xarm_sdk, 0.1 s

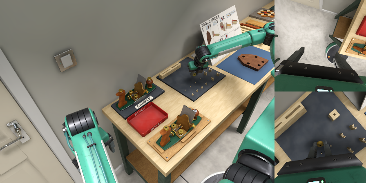R 615 -294 57, 29 -20 -94, -55 -83 1, 23. L 463 527 260, 0 0 -100, 0 -100 0, 110. Base. Camera 90 627 894, 56 -46 -69, -69 -72 -9
right.set_servo_cartesian([614.8, -294.5, 57.0, 179.6, -20.5, -33.5])
right.set_gripper_position(176)
left.set_servo_cartesian([463.0, 527.3, 260.3, 179.9, 0.1, 0.0])
left.set_gripper_position(850)
base.move(0.0, 0.0, 0.0)

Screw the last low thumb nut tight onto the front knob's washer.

right.set_servo_cartesian([616.5, -295.1, 58.8, 179.9, -8.3, -33.6])
right.set_gripper_position(0)
left.set_servo_cartesian([463.3, 527.3, 259.9, 180.0, 0.1, 0.0])
base.move(-0.1, -0.1, 0.0)
